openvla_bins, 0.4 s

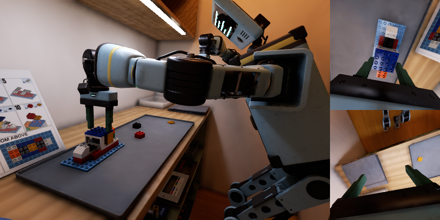R 243 -227 1078, -5 98 22, -46 17 -87, 110. L -219 55 563, -6 98 20, -95 -12 30, 62. Camera 1125, 6 -97 -22

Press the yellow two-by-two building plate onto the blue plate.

128 128 128 128 128 128 255 153 101 159 128 143 130 71
